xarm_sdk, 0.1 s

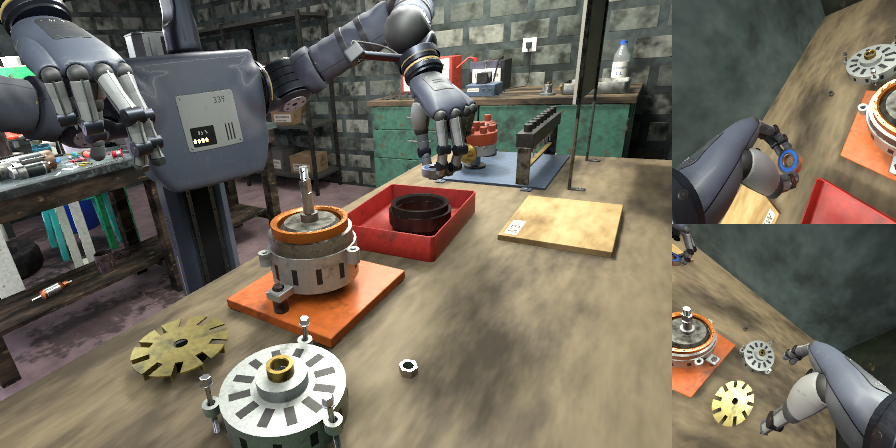R 515 -258 273, 0 0 -100, 97 26 0, 94, tips 15 -8 124, 23 101 125, 6 101 125, -10 40 66, -21 39 60. L 592 154 176, 0 0 -100, -95 30 0, 32, tips 15 -22 124, 24 -70 125, 6 -69 125, -10 -42 56, -22 -42 51. Camera 1002 -344 345, -75 55 -37, 62 78 -9
right.set_servo_cartesian([515.3, -257.9, 272.8, 179.9, -0.3, 105.0])
right.set_gripper_position(832)
right.move_thumb(15.3, -7.9, 124.4)
right.move_index(23.5, 101.1, 125.4)
right.move_middle(6.1, 101.0, 125.1)
right.move_ring(-9.9, 40.0, 66.2)
right.move_little(-21.4, 39.1, 59.5)
left.set_servo_cartesian([591.6, 154.2, 175.9, 179.9, 0.2, -107.7])
left.set_gripper_position(283)
left.move_thumb(15.4, -22.3, 124.4)
left.move_index(24.0, -69.7, 125.4)
left.move_middle(6.2, -68.7, 125.1)
left.move_ring(-10.0, -42.0, 56.1)
left.move_little(-22.0, -42.0, 50.9)

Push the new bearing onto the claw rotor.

right.set_servo_cartesian([515.5, -257.7, 272.8, 179.9, -0.3, 105.0])
right.set_gripper_position(836)
right.move_thumb(15.0, -8.2, 124.4)
right.move_index(23.5, 102.0, 125.7)
right.move_middle(6.0, 100.6, 125.4)
right.move_ring(-10.0, 40.1, 65.6)
right.move_little(-20.7, 38.7, 58.9)
left.set_servo_cartesian([580.7, 127.8, 188.9, 179.6, -0.1, -108.0])
left.set_gripper_position(153)
left.move_thumb(17.3, -43.0, 119.3)
left.move_index(22.8, -58.6, 123.0)
left.move_middle(5.9, -60.5, 122.2)
left.move_ring(-10.4, -41.5, 56.7)
left.move_little(-21.5, -41.6, 51.1)
